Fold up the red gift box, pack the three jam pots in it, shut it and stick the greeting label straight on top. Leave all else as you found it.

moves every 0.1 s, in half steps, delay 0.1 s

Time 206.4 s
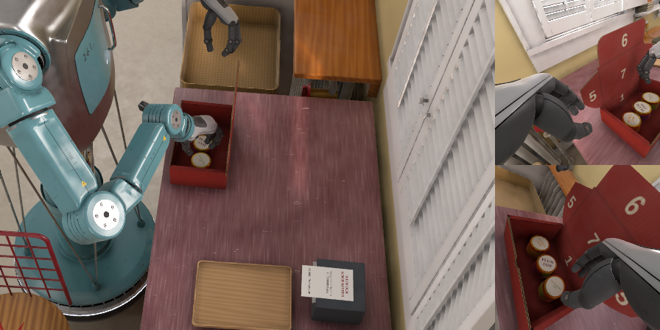C554 R491830504496600509587499550033t515523625i521570625m504571625e442781420 L503816573489587452406506533026t515473624i521433626m504433626e423808606

R493450408532534515500t500499500i500499500m500499500 L528496489495484504500e516498504
R503452407534538515500t500500499i500499500m500499500 L529496491495484504500
R517454409537538512500t501513497i500491498m500494499 L528496489495484506500
R532460419538540509500t500500501i500499500m500499500 L529496491495482506500e517500495
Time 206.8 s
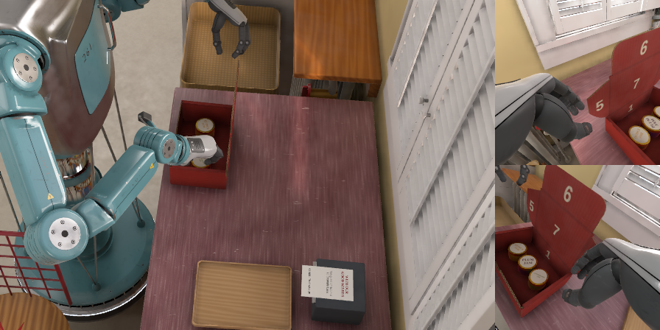C554 R492819485492593535597499525025t515527623i521566625m504568625e427768404 L509815571491585448403503522026t515473624i521433626m504433626e426808605

R549466433536542508500t500504500i500497500m500498500 L529498491495482504500e514496506
R570478462531542505500t501513497i500492498m501494499 L529498491495484504500e515498502
R579490487523538501500t500497501i500502501m500500501 L527496492495486504500
R554498500513524500500 L517498493497490503500
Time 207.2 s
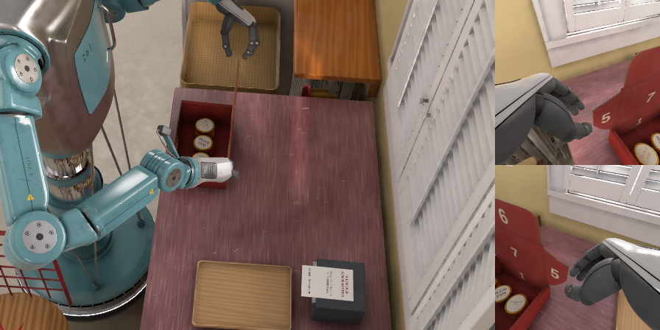C554 R505814477502583556600500495011t516537622i521560624m504564624e425767403 L515814569495582444401501510026t515473624i521433626m504433626e430807605

R521500502
Rm500501500 L500500500
Rt500499500
hold
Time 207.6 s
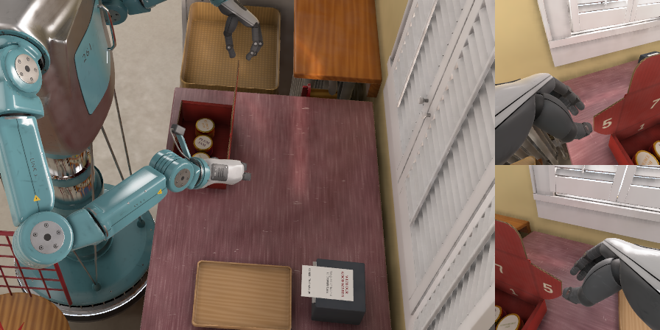C554 R508814477505582557600500491026t515526625i521567626m504567625e426769404 L516814568495582443400500508026t515473624i521433626m504433626e430808604

hold
hold
L498500501
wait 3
R502512520 L498512480e495500504
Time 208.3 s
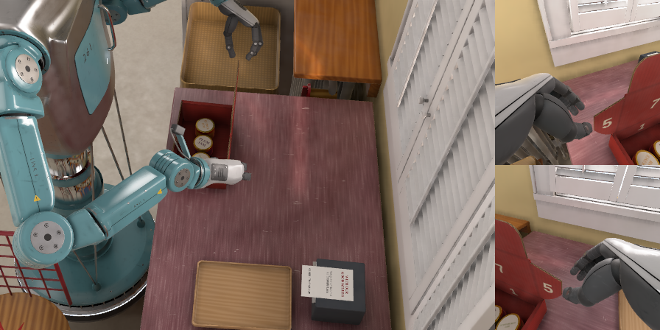C554 R508814477505582557600500491026t515527625i521567626m504567625e426769404 L516814568495582443400500508026t515473624i521433626m504433626e430808604

R504524541t500503500i500496500m500497500 L496524459t500498500i500504500m500503500e489500505
R504530547t500506500i500494500m500495500 L494528454t500496500i500506500m500506500e489502497
R503524539500502500500i500494500m500495500 L497524461i500506500e491502497
R501514525500504500500t500505500i500494500m500495500 L496516474500496500500t500496500i500506499m500506499e492500502
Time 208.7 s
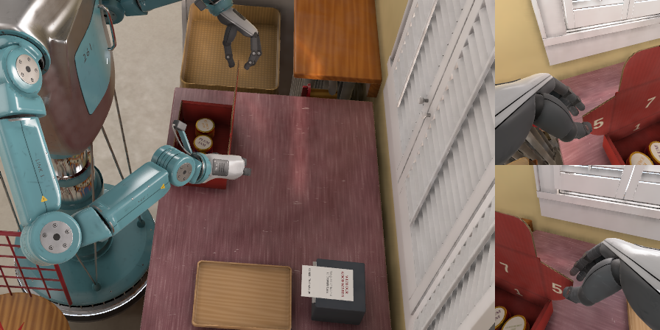C554 R509818485505582557600500491018t515530625i521563626m504564625e429776409 L515818561495582443400500508019t515471624i521437626m504436626e428808604

R501506510500506500500t500505500i500494500m500495500 L498506488500494500500t500497500i500506499m500506499e492498507
R501502504500508500500t500505500i500494500m500495500 L499500496500492500500t500497500i500506500m500505500e492500502
R499500502500508500500t500505500i500493500m500495500 L499500498498492501500t500496500m500504500
R496500501500510500500t500505500i500494500m500495500 L498500501500490500500t500496500i500504500m500504500
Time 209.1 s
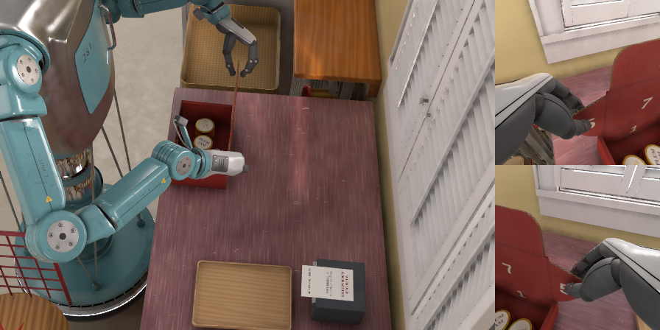C554 R509820487507582557599501487006t515536625i521556626m504558625e429778411 L515820558498582443400500504009t515467624i521444625m504443625e426808604

R496500501500518500500t500505500i500495499m500495500 L496500499500482500500t500496500i500506500m500505500e481502499
R489502503500536500500t500501500m500499500 L487502498500464500500t500496500m500505500e464502498
R480502508500554500500t501513495i499490496m500497498 L479502498500446500500t500496500m499500500e448504488
R474500512500564500500t503525489i498484493m501493496 L471500494500436500500t500495499i500505498m500502499e443506469
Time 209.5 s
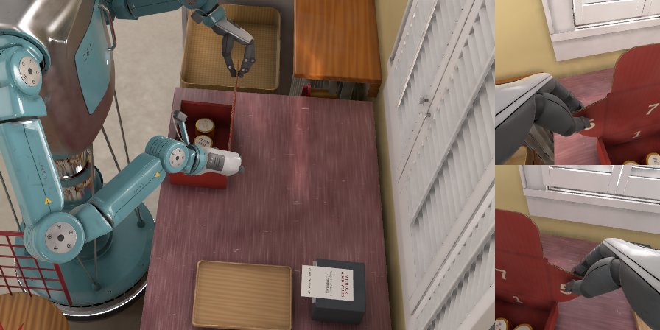C554 R508820487515582555596501473001t515538625i521552626m504554626e427783414 L514820558506582443401500489001t516464624i521448626m504447626e422808604

R473500514500566500500t505532484i498479490m501489494 L470500490500434500500t502483494i499512495m500507497e449504457
R472498519499558498500i498480490m501487493 L471500486500442500500t504473488i498519491m501512494e460502458
R473498523500546500500i498479490m500486493 L470498484500456500500t505471485i498520490m501514492e474500468
R475498526500528500500 L471498481498472501500t506471486i497521490m501516492e482500480
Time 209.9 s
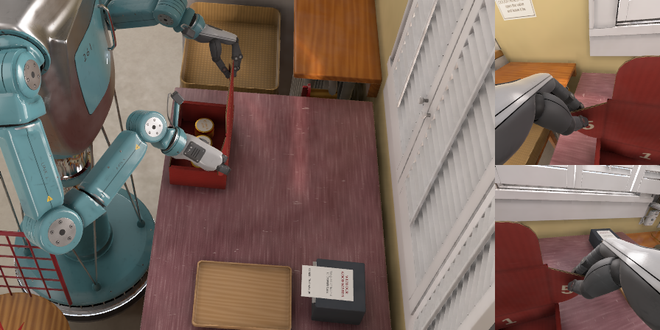C554 R503820489540582541572500430000t512541624i520550625m505556626e422798432 L509820557532582453417501444000t513461624i521450625m504445626e411809596

R477500528500514500500t508529485 L477500478498486501500i498522489e488500489
R481502529 L478502475e493500496
R484500530t505522490i498482492m502492496 L479500473500500500500t504478491i498518492m502509496e496500499
R486500531t500508497i499493497m501499499 L484500474t500492497i500507497m501501499e501500502
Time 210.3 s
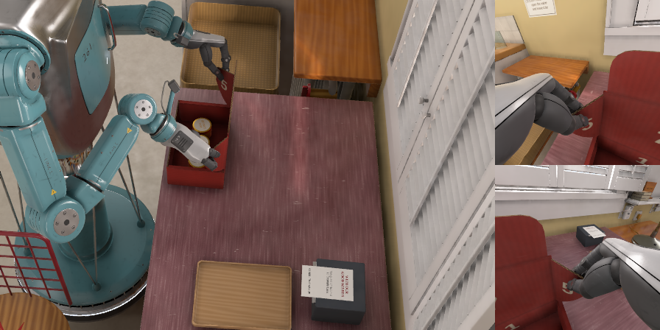C554 R499820493545582536564500423000t516541624i521553626m503552624e421802438 L504820554537582457424501435000t516461624i521448626m503451624e409809595

R491500532t498500500i500499500m499503501 L486500473t498499499i501501499m500496501e506500505
R492500530501494502500t497500499i500499499m499505501 L488502474498506501500t497499499i500501499m499495501e509502510
R492502528501490502500t497501499i500496499m499503501 L490502474498510501500i500504499e513502515
R494504527502486499500t497501499i500495498m500503500 L492502473499514502500t497499500i499505499m499497501e517500522
